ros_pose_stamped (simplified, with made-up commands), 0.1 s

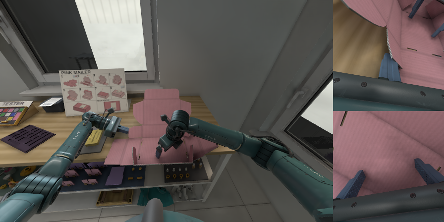R 447 -42 757, 21 18 -96, 64 -77 0, 110. L 564 144 760, -3 -88 -47, -100 3 1, 0. Base. Camera 116 -8 1204, 82 -7 -57, -9 -100 0
right_pose: {position: {x: 0.4469, y: -0.0422, z: 0.7569}, orientation: {x: -0.931, y: -0.336, z: -0.132, w: 0.048}}
right_gripper: {position: 0.1098}
left_pose: {position: {x: 0.5640, y: 0.1442, z: 0.7603}, orientation: {x: 0.600, y: -0.613, z: 0.357, w: 0.371}}
left_gripper: {position: 0.0000}
base: {forward: 0.0000, left: 0.0000, turn_left: 0.000}

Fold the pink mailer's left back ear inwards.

right_pose: {position: {x: 0.4468, y: -0.0413, z: 0.7474}, orientation: {x: -0.931, y: -0.337, z: -0.129, w: 0.051}}
right_gripper: {position: 0.1100}
left_pose: {position: {x: 0.5382, y: 0.1393, z: 0.7833}, orientation: {x: 0.600, y: -0.612, z: 0.356, w: 0.372}}
left_gripper: {position: 0.0004}
base: {forward: -0.0001, left: 0.0000, turn_left: 0.000}
